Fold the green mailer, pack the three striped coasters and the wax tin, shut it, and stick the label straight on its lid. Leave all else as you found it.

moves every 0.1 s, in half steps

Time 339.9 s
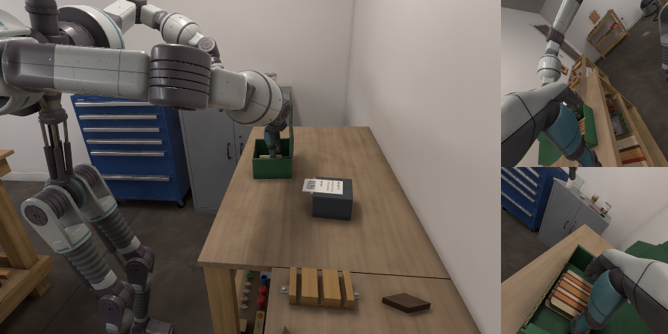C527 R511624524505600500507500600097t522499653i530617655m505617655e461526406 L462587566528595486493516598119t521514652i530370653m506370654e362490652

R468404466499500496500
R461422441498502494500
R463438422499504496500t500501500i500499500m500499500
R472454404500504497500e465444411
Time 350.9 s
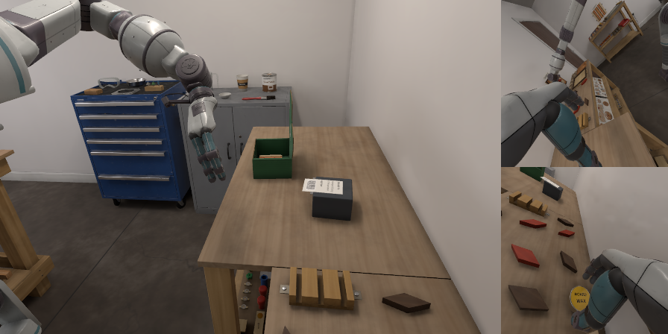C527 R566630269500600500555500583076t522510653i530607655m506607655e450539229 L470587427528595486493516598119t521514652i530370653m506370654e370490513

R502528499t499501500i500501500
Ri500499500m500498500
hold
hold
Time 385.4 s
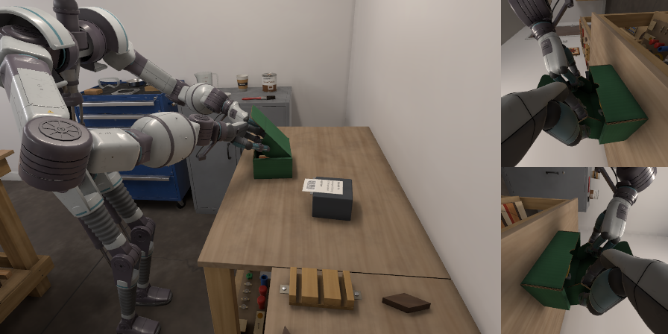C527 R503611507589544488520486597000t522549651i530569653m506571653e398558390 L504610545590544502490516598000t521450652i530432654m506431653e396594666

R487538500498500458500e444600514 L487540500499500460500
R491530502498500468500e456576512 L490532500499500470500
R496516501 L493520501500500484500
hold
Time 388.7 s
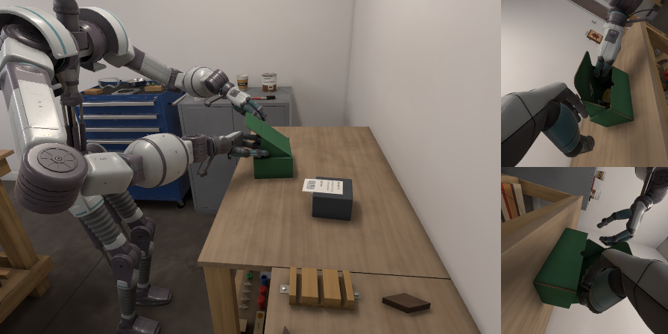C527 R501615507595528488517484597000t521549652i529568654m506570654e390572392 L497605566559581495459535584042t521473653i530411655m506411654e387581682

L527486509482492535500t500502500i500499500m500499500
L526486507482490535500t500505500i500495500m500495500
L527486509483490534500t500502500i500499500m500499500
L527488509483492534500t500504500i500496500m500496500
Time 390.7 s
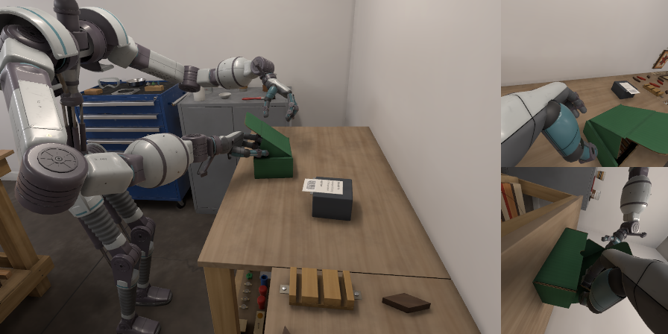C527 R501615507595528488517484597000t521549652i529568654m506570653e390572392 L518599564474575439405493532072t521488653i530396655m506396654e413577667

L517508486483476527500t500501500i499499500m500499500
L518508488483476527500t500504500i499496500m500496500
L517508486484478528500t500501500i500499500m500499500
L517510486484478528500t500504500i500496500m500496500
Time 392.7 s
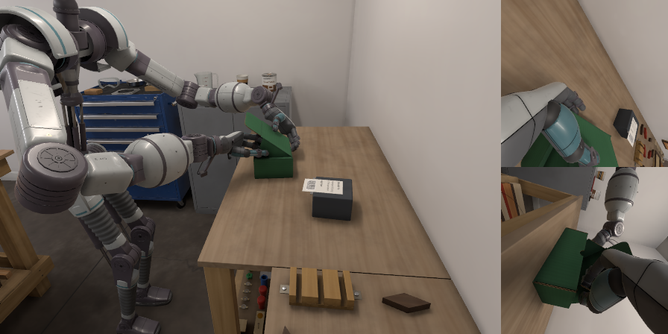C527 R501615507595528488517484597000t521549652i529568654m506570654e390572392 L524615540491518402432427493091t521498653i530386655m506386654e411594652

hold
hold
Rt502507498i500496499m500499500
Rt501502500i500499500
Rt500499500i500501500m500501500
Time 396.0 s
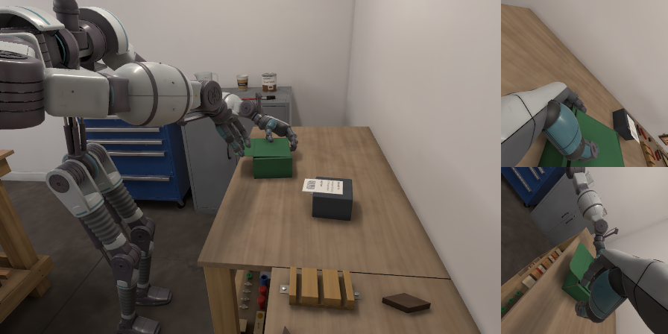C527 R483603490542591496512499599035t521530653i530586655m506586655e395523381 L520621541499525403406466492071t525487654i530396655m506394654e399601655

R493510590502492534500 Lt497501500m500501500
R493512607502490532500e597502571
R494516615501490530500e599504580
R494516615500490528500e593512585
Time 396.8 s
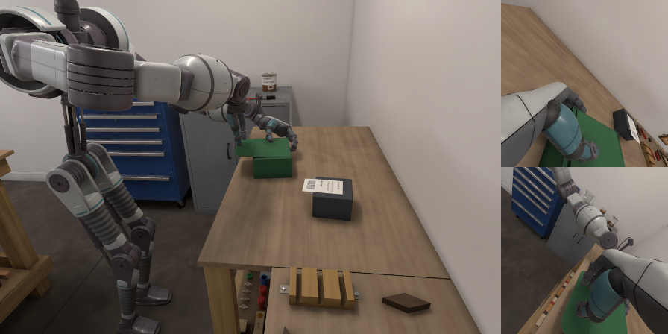C527 R479608524507600499502500600035t521530653i530586655m506586655e424525404 L520621541499525403406466492073t524488654i530395655m506394654e399601655

hold
hold
R501502502
R501502502
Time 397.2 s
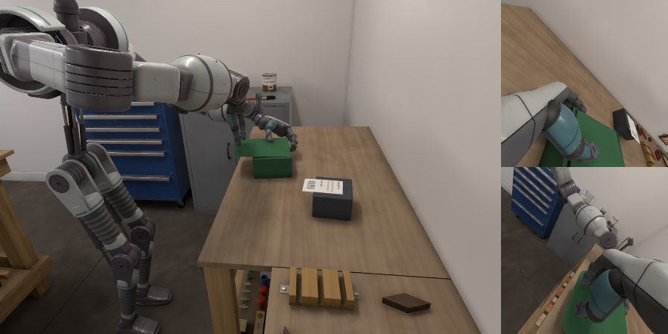C527 R479608524507600500502500600035t521530653i530586655m506586655e423525403 L520621541499525403406466492073t524488654i530395655m506394654e399601655

hold
hold
hold
R499522506
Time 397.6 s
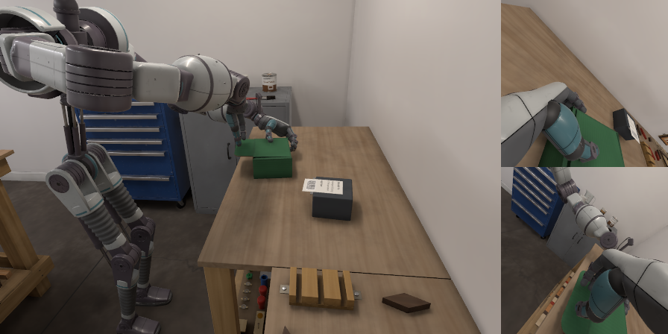C527 R479608524507600500502500600035t521530653i530586655m506586655e423525403 L520621541499525403406466492073t524488654i530395655m506394654e399601655

R496542511
R492554512500502500500
R492548509500502500500e505518509
R488548504e502518506
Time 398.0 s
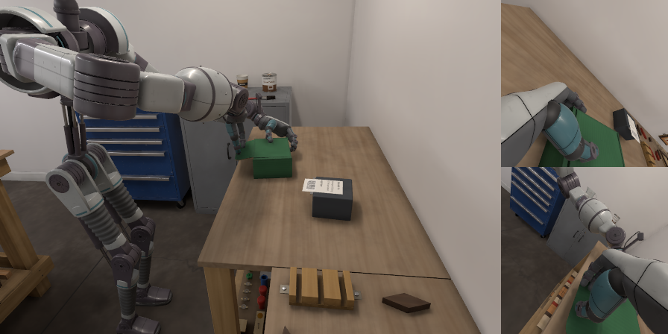C527 R477618526507600500503500600034t521530653i530586655m505585654e425530405 L520621541499525403406466492073t523489654i530395655m506394654e399601655

R486550501e501520504 Lt498503500i500497500m500498500
R486560498e501528504 Li500498500m500499500
R493560498m500503502e502528506 Lt497504499i500497500m500498500
R502548499e502522506 Lt496504499m500499500
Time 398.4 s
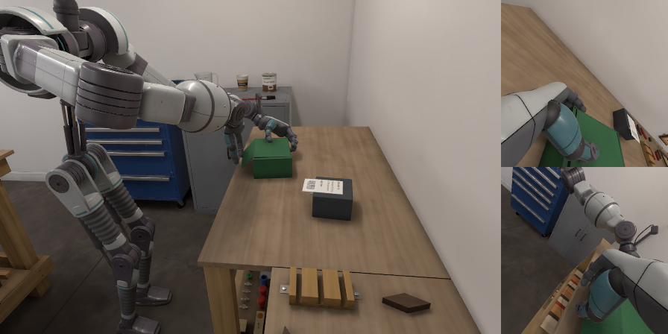C527 R475629527507600500503500600034t521530653i530586655m506585654e425535406 L520621541499525403407465492077t524490654i530393655m506393654e399601655

R502526499m500503502 Lt496504499
Rm500503501 Lt495504499
R502500499
R500500500 L500500500500500500500
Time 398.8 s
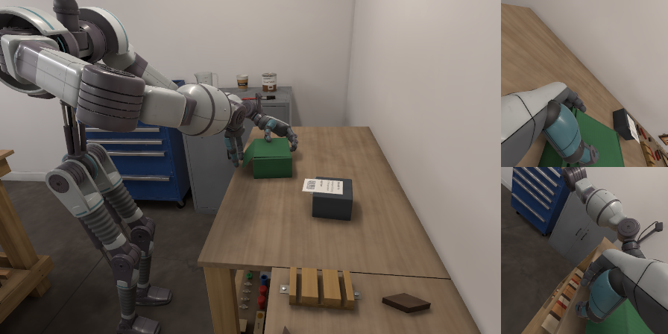C527 R475631526507600500503500600035t521530653i530586655m506586655e425536407 L520621541499525403406466492081t522493653i530392655m506392654e399601655

Lt496501500
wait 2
L500502500
R503506500 Lt498500500
R504518499 Lt498499500
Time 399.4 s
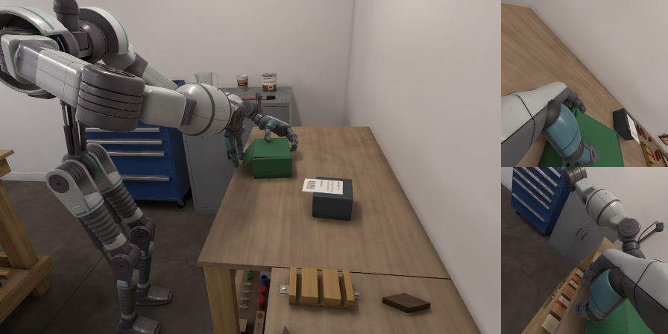C527 R475631526507600500503500600035t521530653i530586655m506586655e425536407 L520620541499525403407465492081t521494653i530392655m506392654e399601655

R504524499
R504518499
Rm499501500
Lt498499500
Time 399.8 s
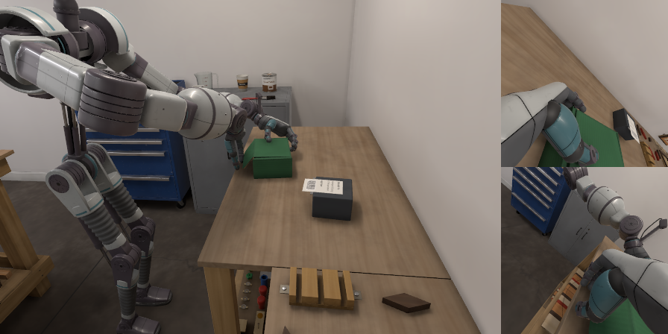C527 R475634526507600500502500600036t521530653i530586655m506587655e425538407 L520621541499525403407465492081t521493653i530392655m506392654e399601655

Rm499500500 Lt498498500
L502500499500500503500t498500500i500498500m500498500
L503496498500500516500
R504496499 L508490497498500527500t498502500i500497500m500497500
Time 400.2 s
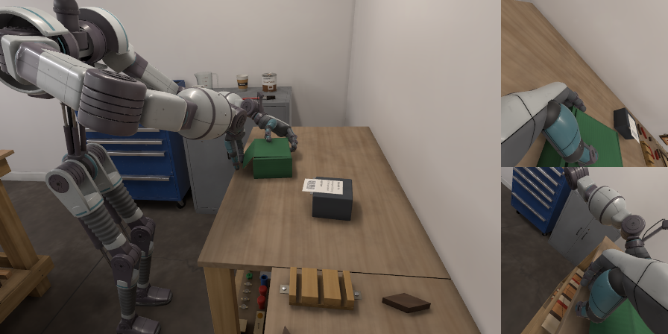C527 R475634526507600500502500600035t521530653i530586655m505587655e425538407 L520620541498524403408461492082t520493653i530391655m506391654e400601655

R507476499m500499500 L510484497496500531500
R512456498 L510486497498500532500t501502500i500498500m500498500
R516446500e502470496 L509486498498500532500t502502500
R517444499e503468498 L507488499498498532500t502502500i500498500
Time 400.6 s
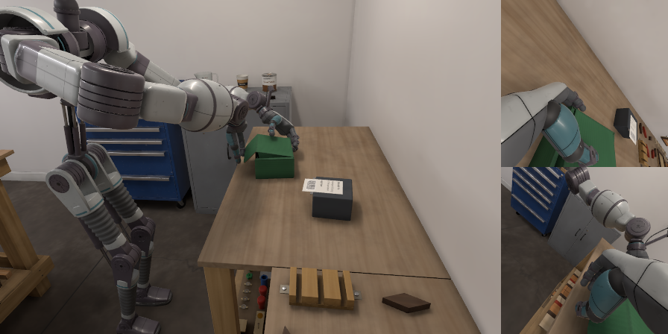C527 R477625526507600500502500600035t521530653i530586655m506586655e425535406 L522617540493521402421439493089t521495653i530389655m506383654e406597653

R518446501e504472499 L510490500496496534500t501502500
R523446500e504476499 L512490498496496534500m499506500
R530450499e505480503 L512488498496498534500m499507500
R537460499e508486507 L511490501498498530500m499508500
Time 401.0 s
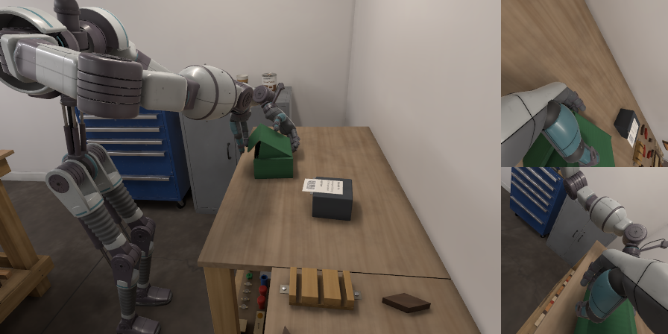C527 R482615526507600500502500600035t521530653i530586655m506586655e426530406 L524615540491516402438422493091t521497653i530387655m506383654e412594651

R544482498e511496514 L507494499499498518500
R543504499m499501500e514508517 Lm499508500
R528506500e510508513
R511502501e504502505 Lm499506500
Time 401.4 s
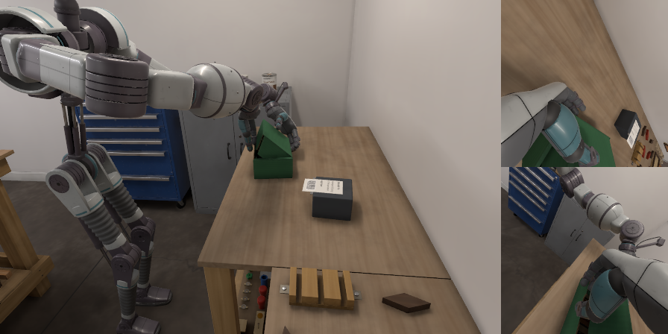C527 R489615526507600500502500600035t521530653i530586655m506585654e428530409 L525615540491516402442419493089t521497653i530387655m506387654e415593650

Re500498500
hold
Lm500504500
R500502500m500502500
Lm500503500
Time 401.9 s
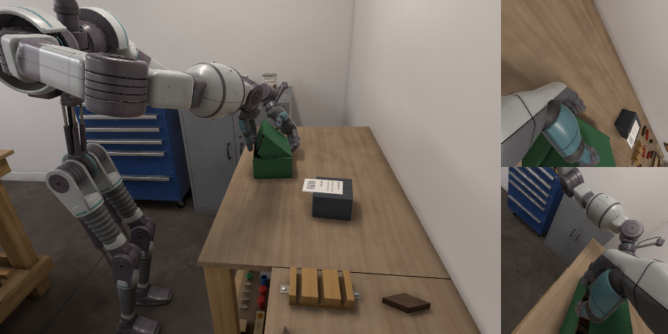C527 R489614526507600500503500600035t521530653i530586655m505586654e428530409 L525614540491516402442419492089t521497653i530387655m506388655e415593650

R502502499 L496502498501502492500
R504502499500502500500 L493504495502506480500
L489508496502506473500
Rm500501501 L488508497500504472500t500499500m500502500
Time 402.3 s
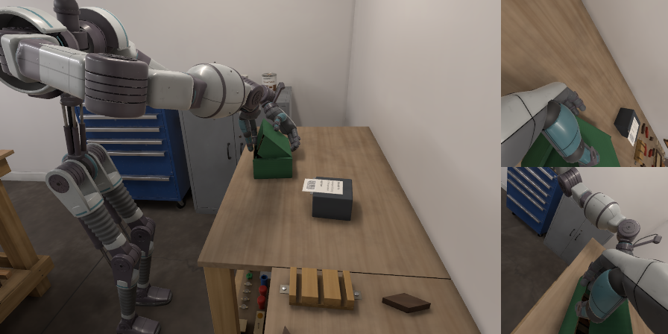C527 R489615526507600500503500600035t521530653i530586655m506587654e428530409 L524615540490518402433426493088t522497653i530387655m506390654e412594651

L487512500502502473500i500501500m500499500
L487512500503502472500
L492510499502502480500t496499500m500498500
R502498499m499499500 Lt495499500
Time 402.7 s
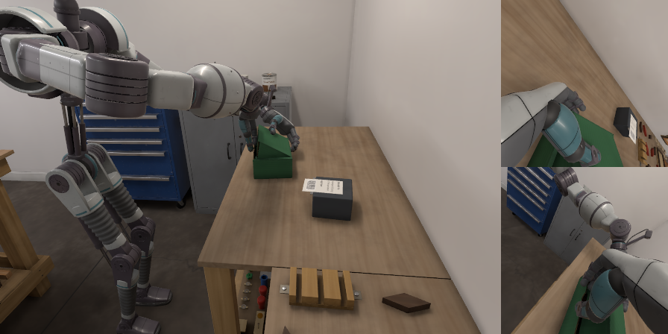C527 R489615526507600500503500600036t521530653i530586655m506588655e428530409 L522617540491521403421438494087t524496653i530388655m506389654e408597652

L500502500500500497500
Rm499498499 Lt494499500
hold
Lm500501500
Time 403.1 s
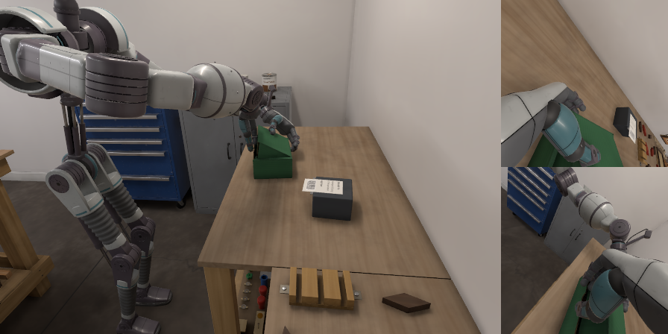C527 R489615526507600500503500600035t521530653i530586655m506587655e428530409 L522617540491521403421440494087t524496654i530388655m506389654e407597652

Rm500498499 L497508500501500492500t497500500
R499498498 L494512499502500480500t497496500i500502500m500502500
R486492498 L490516500503502472500t498492500i500505500m500502500
R468482498 L489516499502502470500t497489500i500506500m500503500e473514508
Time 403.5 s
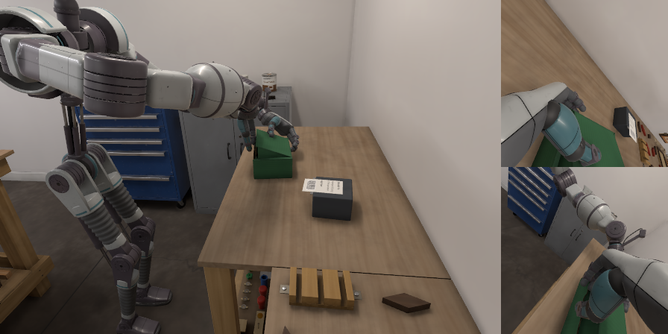C527 R487614526507600499503500600035t521530653i530586655m506586654e428530409 L521618540493523403413451494082t525493654i530391655m506391654e405599653

R460462486 L492516499502500470500t496490500i500505500m500503500
R458444470e466464458 L493514501502498470500t498489500i500506500m500505500
R461430457m500501500e459460451 L496510501503500478500i500505500m500505500
R464428455e454462452 Lt498494500i500503500
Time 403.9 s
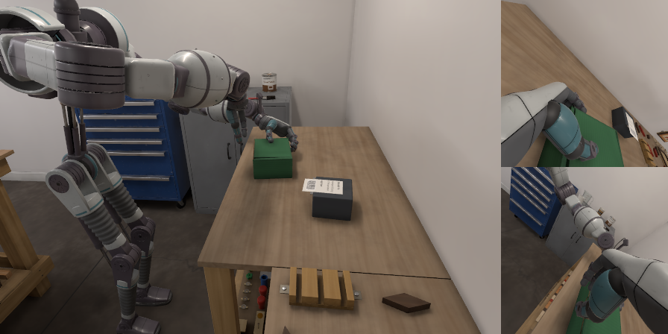C527 R479602519508600500504500600035t521530653i530586655m506586654e421523401 L520620539497525403406466494069t524485654i530398655m506394655e400602654

R475450466e467476468 Lm500505500
R489478486 Lt498498500
Lt498500500
L501504502i500499500
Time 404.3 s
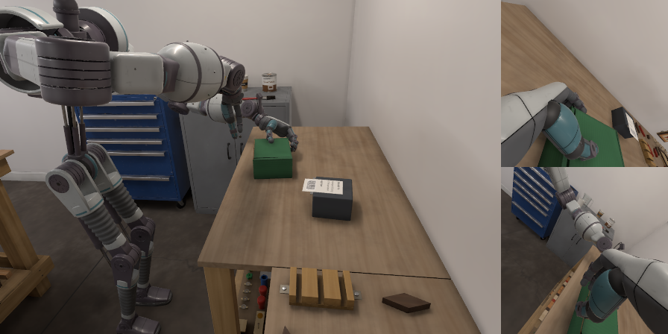C527 R477597516507600500504500600035t521530653i530586655m506586654e417520396 L520621540497525403406466494069t524486654i530398655m506395655e400602654

Lt498500499
Lt498500499
R499498498
R499498498 Li500499500
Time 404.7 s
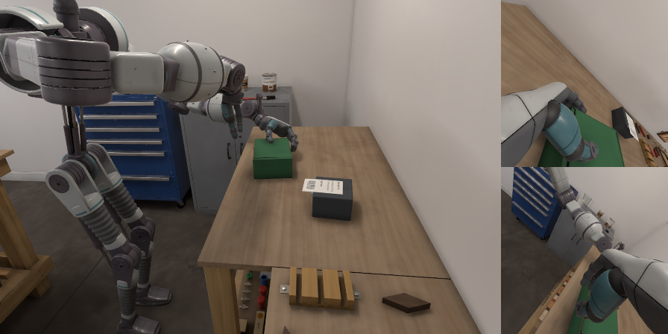C527 R477597516507600500504500600035t521530653i530586655m506586654e417520397 L520621539497525403406467494070t524487653i530397655m506396655e400602654

R499498498 Lm500502500
Lt498500500
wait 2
L498504501
L498508501
L500510500
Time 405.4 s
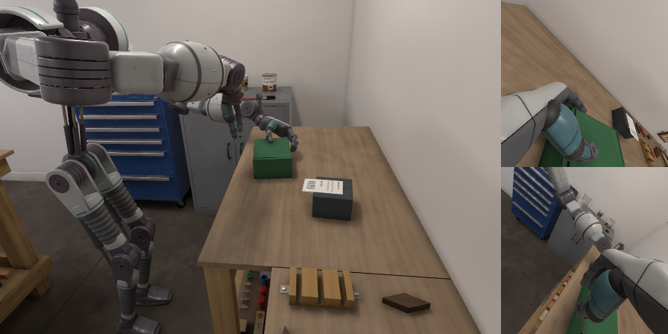C527 R476597516507600500504500600035t521530653i530586655m506586654e417520396 L520621540498525403406467494070t524487653i530397655m506396655e400602654

L500512500
hold
L498506501
hold
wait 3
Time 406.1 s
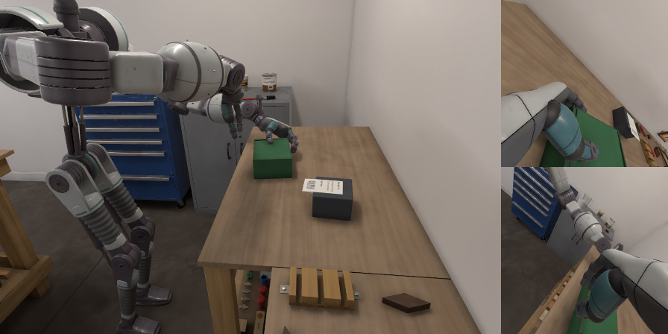C527 R476597516507600500504500600035t521530653i530586655m506586654e417520396 L520622540497525403406466494071t525488653i530397655m507396655e400602653

R515500480505514496500 L508476507
R530500461510530490500 L517448515m499501500
R537500447513536487500 L518424529505504496500
R536502449513536487500 L509424537509508493500t499498500i500501500m500501500
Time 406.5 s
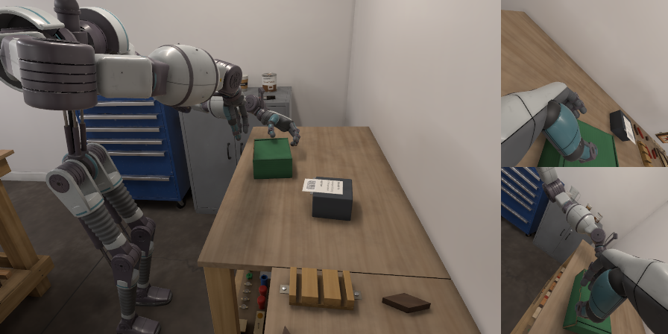C527 R482597510513599503520494598035t521530653i530586655m506586654e410521391 L522613543497526403406467495070t522487653i530397655m506397655e402599656

R535504451512536486500e455500466 L502442534516514488500
R536504456512536486500i500499500m500499500 L497464525520520484500t500494500i500504500m500503500
R538502455512536486500 L494482518525524483500t500498500i500502500
R537504450512536486500 L493486513526524482500t500498500
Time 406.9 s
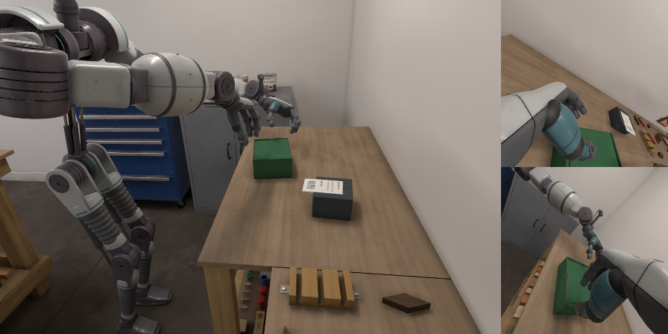C527 R490598500523597507543484589034t521530653i530585655m506586654e401522384 L522605549488540409403477503063t522483653i530399655m506400655e406591661

R535502451512536486500 L491486507526524482500t500495499i500503499m500503499
R535504451513536487500t500501500 L488490507525524483500t500498500i500503500m500504500
R537504453512536486500t500503499i500498499 L489492509525524483500t500499500i500501500m500501500
R537504453512536486500t500501500i501500500 L492492509525524483500t500496500i500503500m500502500
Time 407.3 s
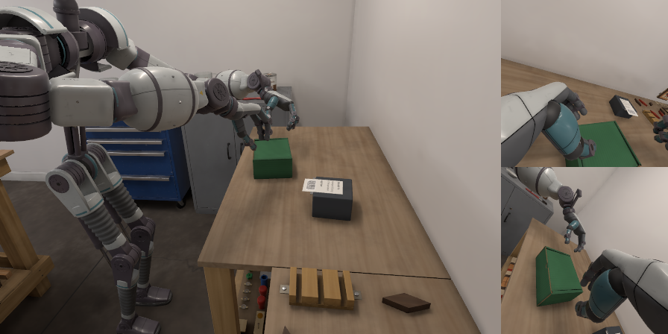C527 R497598490533594508562472573033t521531653i530585655m506585654e393530380 L519604551480558421402489516058t522481653i530402655m506403655e410585663

R537502453510538487500i501500500 L491492507523524481500t500498500i500503500m500502500
R538504452510538487500i500501501m500499501 L489494506523524481500t500499500i500501500m500501500
R537504453510536484500t500502500i499499500m500499500 L487494506526524482500t500496500i500503500m500503500
R537504453510536484500t500500501i499500500 L488492507526524482500t500498500m500503500
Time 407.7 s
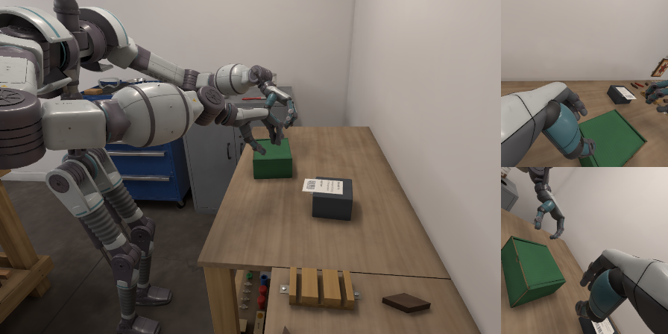C527 R505598482541591505575463555033t521531653i530585655m506585655e387541379 L517603553477571434405497530054t522479653i530404655m506404655e413580664

R538502455512538486500 L487494506525524483500t499500500i500501500m500501500
R538504455512538486500t500499500i500499500e491546507 L487494506525524483500t500497500i500503500m500502500
R539504453512538486500i500499500 L487494506525522483500t499500500i500501500
R538504455510536487500t500501500 L488494507525522483500t500496500i500505500m500505500
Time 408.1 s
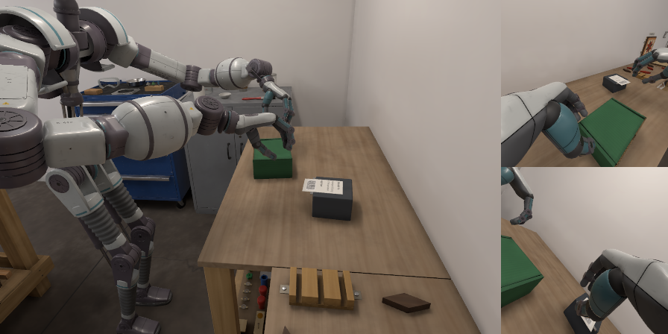C527 R512599472551586501582452531032t521531653i529584655m506584654e385550380 L514602555478585452411503546049t522476653i530407655m506407655e416576665

R536504456510536487500 L487494506525524483500t500501500i500501500m500501500
R538504455509538485500t500501500m500499500 L485494504525524483500t500497500i500502500m500501500
R538506455510538484500 L487494506525524483500t500499500i500501500m500501500
R539506456512538486500 L487494506525524483500t500496500i500505500m500505500
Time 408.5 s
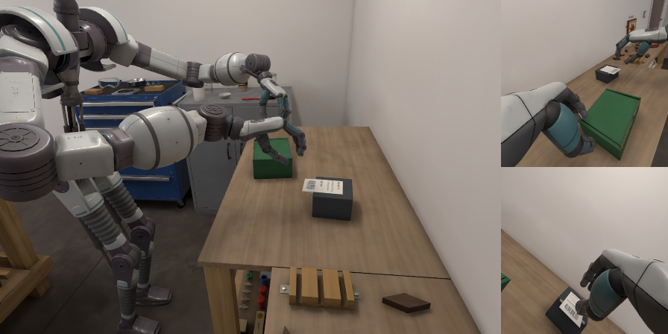C527 R521599461558581493581442503030t521533653i529583655m506584654e386559383 L511601557484595474422504562044t522474653i530409654m506409655e419571666

R539504456510538487500e521538527 L487496506526524482500t500496500m500505500e512474506
R537502460508536488500e524532527 L485496507526522482500t500496500i500505500m500505500
R523502474505524491500 L484496505523522481500t500496500i500504500m500504500
L485496504522522483500t500496500
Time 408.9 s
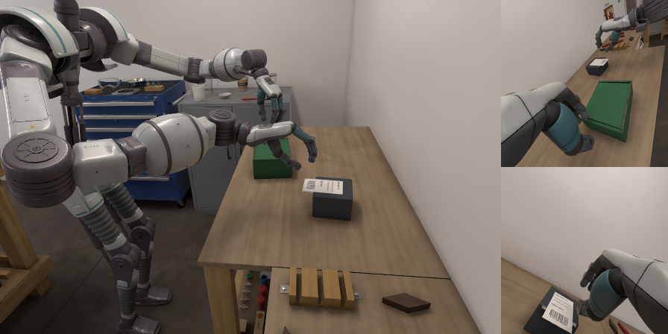C527 R529599453562577485575436481030t521533653i529583655m506583654e389566388 L509601559495600493434502575034t522470653i530415655m506415655e421567667

L490498503515514490500
R500500500 L496498501506506498500t499500500
Lt500499500
hold
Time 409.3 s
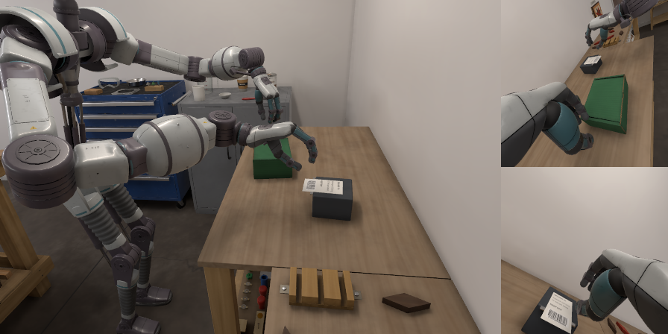C527 R529599453562576484574436480030t521533653i529583655m506583654e390566389 L507600560499600500439500579031t521468653i530417654m506417655e421565667

Lt500499500
hold
R491516507499500496500t500501500i500499500
R477548519496500485500t500505499i500497499
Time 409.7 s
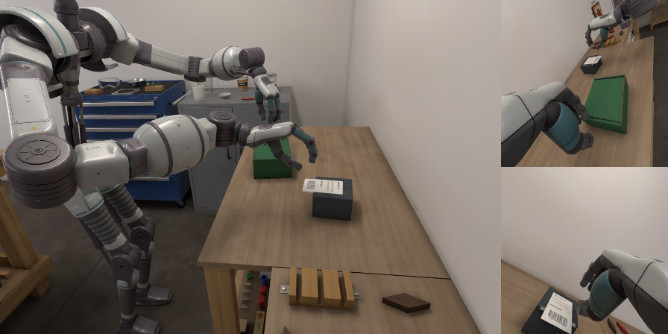C527 R528600453563576483573435480030t521533653i529583655m506583654e389567389 L508600560499600500439500579030t521467653i530417654m506417655e421565667

R467576526494500479500t500501500i500498500e477556519
R470582526493500475500t500501500e477562523
R489568519493500475500t500503500i500498500m500499500e488556527
R517558505494500477500t500500501i501500500e502548532
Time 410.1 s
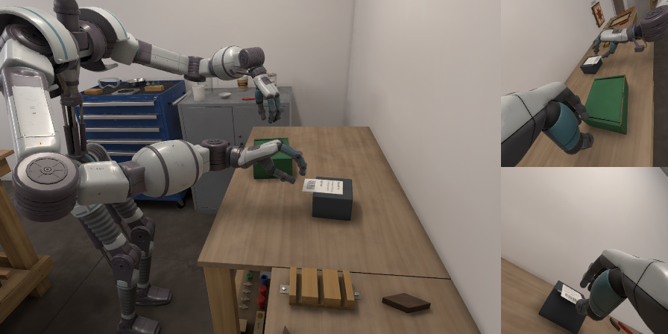C527 R523615458574564480562423484026t521535653i529581655m506583654e385579393 L507600560499600500439499579030t521467653i530417654m506417655e421565667

R539532494496500482500t500501500i500499500m500500501
R544512491498500491500t500498500i500501500m500499500
R529504492t500503500i500497500m500497500
R513498494t500505500i500495500m500495500
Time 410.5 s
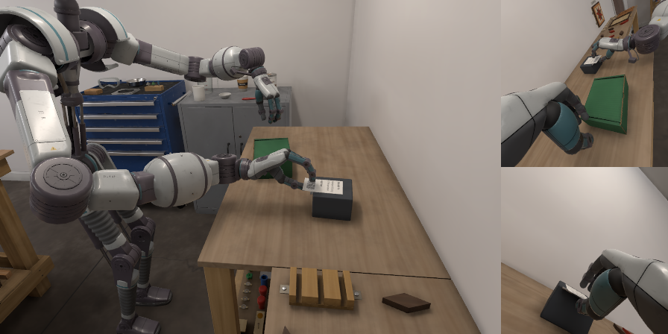C527 R531618457579557479555418485025t521536653i530580654m506582654e388583398 L508601560499600500439499579030t521467653i530417654m506417655e421565667

R502494499m500495500
R498492501t500505500i500495500m500495500
Rt500504500i500495500m500495500
Rt500504500i500495500m500495500
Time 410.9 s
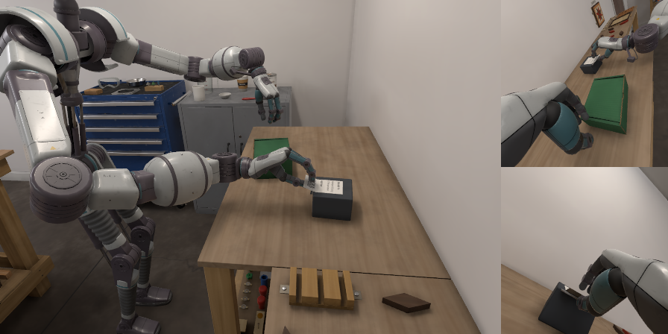C527 R531617457579557479555418485012t522542653i530574655m506576654e388582398 L507600560499600500439500579030t521467653i530417654m506417655e421565667

Rt500505500i500495500m500495500
Rt500505500i500495500m500495500
Rt500505500i500495500m500495500
Rt500505500i500495500m500495500
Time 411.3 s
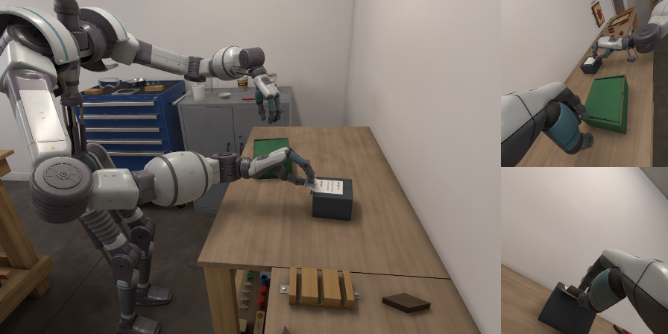C527 R532617457579557479555418485001t522547653i530568655m506570655e388582398 L508600560499600500439499579030t521467653i530417654m506417655e421565667

Rt500504500m500495500
Rt500503499i500497499m500500499
Rt500506497i500496498m500500499
Rt501509496i500494497m500499498
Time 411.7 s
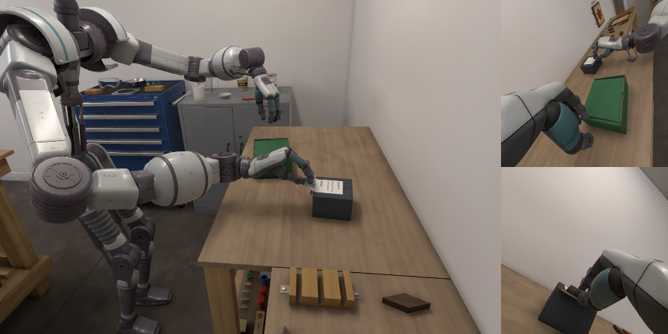C527 R531617457579557479555418485000t522549653i530566655m506568654e388582398 L508600560499600500439500579030t521467653i530417654m506417655e421565667

hold
R500500500m500497499
R500500500
hold
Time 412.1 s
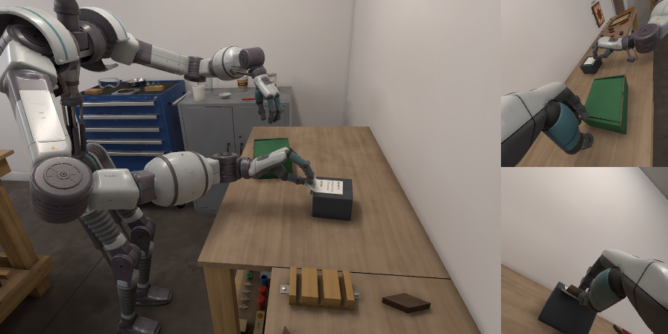C527 R532617457579557479555418485000t522550653i530566654m505567654e389582398 L508600560499600500439499579030t521467653i530417654m506417655e421565667

Rt500508498
hold
R500498500
R496484501
R490464503
R487446503e498474481
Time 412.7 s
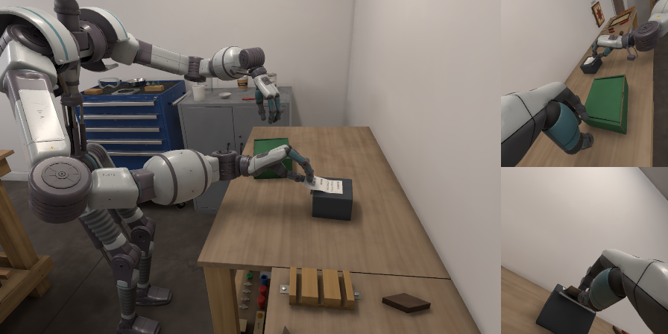C527 R531614457579557479555418485000t522550653i530566654m505567654e388582397 L508601560499600500439499579030t521467653i530417654m506417655e421565667

R487436503e499468480
R490426503e499468480
R490428503e501472482
R494454502
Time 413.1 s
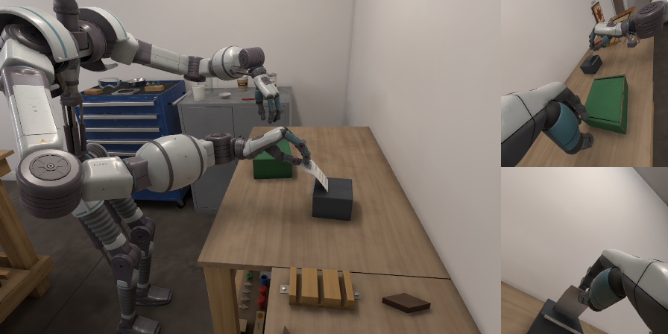C527 R528599457579557479555418485000t522550653i530566654m505567654e388575393 L507601560499600500439499579030t521467653i530417654m506417655e421565667

R498484501
hold
R502498499
hold
